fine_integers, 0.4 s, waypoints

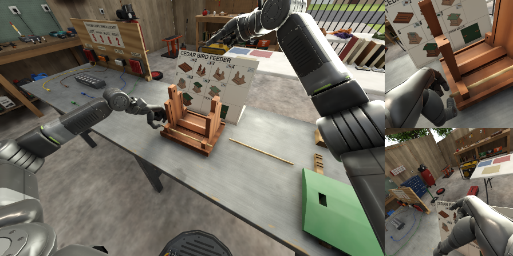R 686 109 363, 3 88 -48, 100 -3 0, 66, tips 15 -10 124, 15 98 125, 6 44 75, -10 40 66, -22 39 59. L 517 295 46, -8 -30 -95, -97 25 0, 8, tips 18 -30 106, 18 -63 108, 7 -43 74, -10 -40 66, -22 -39 59. Base. Head 16 40. Camera 125 27 480, 67 20 -71, 27 -96 -2
68593,10930,36272,-15987,-15442,-9445,6634,1485,-1036,12358,1496,9824,12537,640,4373,7477,-988,4008,6600,-2154,3938,5928,51690,29544,4580,17583,-22812,2784,805,1764,-3035,10647,1761,-6343,10810,656,-4336,7429,-979,-3986,6586,-2176,-3947,5913,0,0,0,2727,6947

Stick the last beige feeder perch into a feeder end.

64563,4739,29184,-17966,-16301,-7939,4293,1485,264,12458,1605,7648,10726,642,4372,7466,-993,4071,6584,-2103,3952,5842,52085,31519,6815,17578,-22810,2751,826,1759,-3033,10647,1735,-6334,10807,653,-4347,7451,-982,-4033,6604,-2163,-3948,5923,16,18,3,2726,6948
